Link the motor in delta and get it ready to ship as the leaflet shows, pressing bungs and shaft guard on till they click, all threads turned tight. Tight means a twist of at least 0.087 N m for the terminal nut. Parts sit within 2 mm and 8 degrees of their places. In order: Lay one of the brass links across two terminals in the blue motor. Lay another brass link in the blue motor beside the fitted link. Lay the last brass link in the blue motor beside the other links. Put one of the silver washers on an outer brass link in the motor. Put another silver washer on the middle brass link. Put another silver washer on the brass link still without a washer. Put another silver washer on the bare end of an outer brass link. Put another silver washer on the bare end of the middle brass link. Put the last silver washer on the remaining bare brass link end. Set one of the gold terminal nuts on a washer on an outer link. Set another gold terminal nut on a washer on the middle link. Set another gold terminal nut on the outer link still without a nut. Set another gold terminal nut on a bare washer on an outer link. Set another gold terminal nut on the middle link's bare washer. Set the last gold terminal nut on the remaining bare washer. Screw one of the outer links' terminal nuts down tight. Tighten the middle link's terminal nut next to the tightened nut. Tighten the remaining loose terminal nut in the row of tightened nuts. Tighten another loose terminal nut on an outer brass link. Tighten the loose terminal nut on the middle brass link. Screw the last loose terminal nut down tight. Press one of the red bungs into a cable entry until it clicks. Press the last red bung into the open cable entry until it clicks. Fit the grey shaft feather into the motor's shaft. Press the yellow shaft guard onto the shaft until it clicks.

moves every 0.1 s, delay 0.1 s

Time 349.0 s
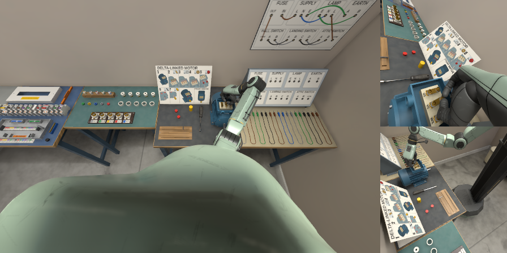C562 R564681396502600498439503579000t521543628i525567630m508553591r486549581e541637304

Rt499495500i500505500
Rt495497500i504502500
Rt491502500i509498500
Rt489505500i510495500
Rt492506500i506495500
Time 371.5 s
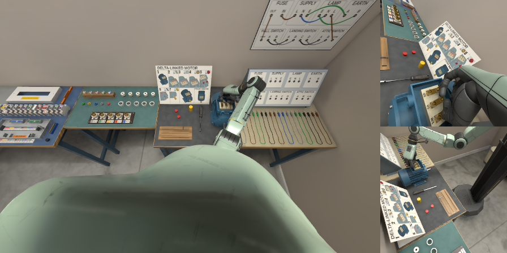C562 R563681396502600498439503579000t513548629i532564631m508553591r486549581e541637304

Rt507502498i496498497
Rt508502498i496497498
Rt508503498i496497498
Rt508504498i497496498
hold
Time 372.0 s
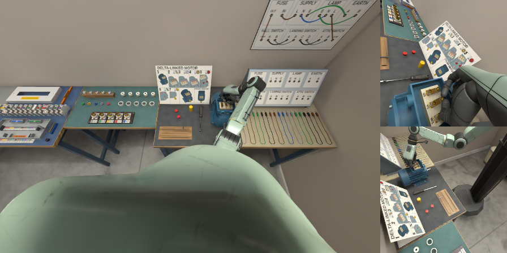C562 R563681396502600498439503579000t517544629i527567631m508553591r486549581e541637304

Rt505499499i499501499
Rt504497499i499504500
Rt502495499i499505500
Rt499496500i501504500
Rt494498500i506501500
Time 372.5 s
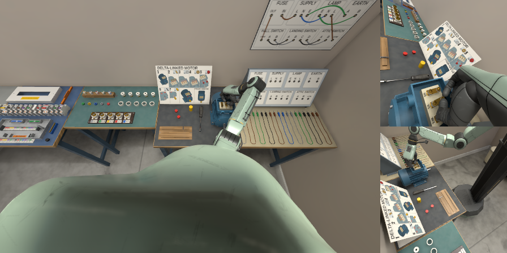C562 R563682396502600497439503579001t523541628i524570631m508553591r486549581e541637304

Rt489502500i509497500
Rt488505500i509495500
Rt493506500i505495500
Rt498506500i501495500
Rt503506500i497494499
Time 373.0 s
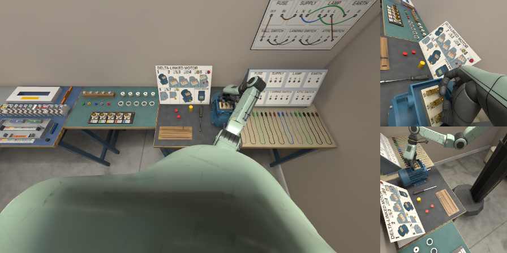C562 R563681396502600498439503579000t512545628i534567630m508553591r486549581e541637304

Rt505506499i496494498
Rt505503500i497497499
Rt505502499i497497498
R500502500t506502499i497497498
Rt507501499i496498498
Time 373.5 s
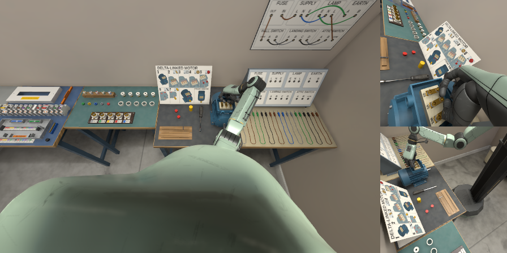C562 R564681396502600498439503579000t513548628i532564631m508553591r486549581e541637304

Rt508501498i496498497
Rt509502498i496497497
Ri497497497
Rt507501499i498497498
hold
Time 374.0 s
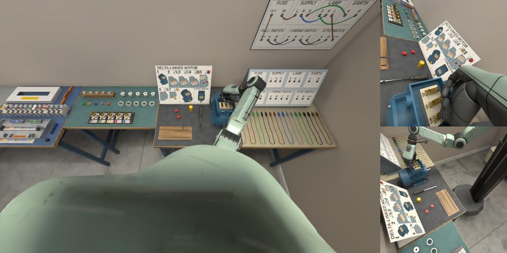C562 R564681396502600498439503579000t518547627i526566631m508553591r486549581e541637304

Rt505495501i499503500
Rt504493501i499506500
Rt500493501
Rt495496501i503503500
Rt491501500i508499500
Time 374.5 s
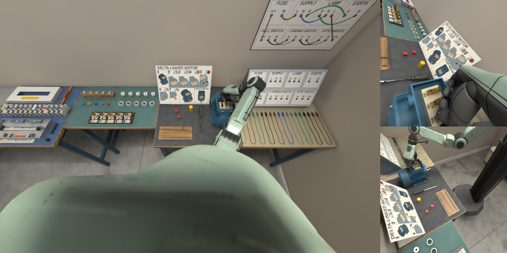C562 R564681396502600497439503579003t523540628i524571630m508553591r486549581e541637304

Rt489505500i510496500
Rt492506500i507495500
Rt496506500i502494500
Rt500506500i498494500
Rt504506499i496494499
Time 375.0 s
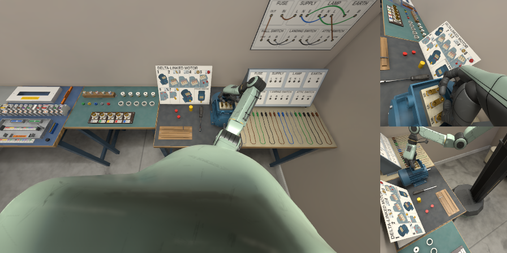C562 R564681396502600498439503579000t512546628i534566630m508553591r486549581e541637304

Rt505503500
Ri497497498
Rt505502499i497497498
Rt506502499
Rt507501498i496497497
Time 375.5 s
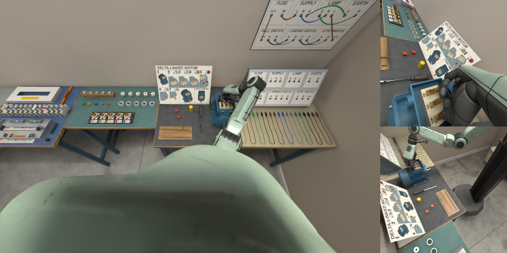C562 R564681396502600498439503579000t513548628i531565631m508553591r486549581e541637304

Rt509501498i496497497
Rt509502498i496497497
Rt507501499i497497498
Rt507502499
Rt506501500
